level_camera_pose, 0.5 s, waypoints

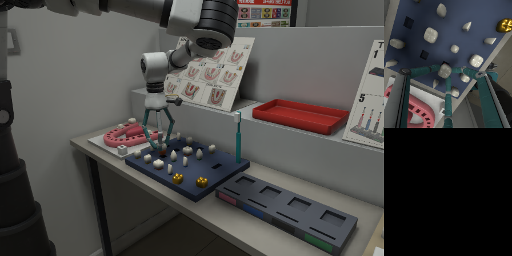R -130 419 931, 0 100 0, -71 0 -70, 27, tips 0 -29 200, 12 9 202, -13 8 201. Base. Camera 466, -1 36 93, 100 3 0
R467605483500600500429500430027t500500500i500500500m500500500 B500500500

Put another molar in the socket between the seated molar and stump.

R453591506500600500406500465012t500506499i497496499m503497499
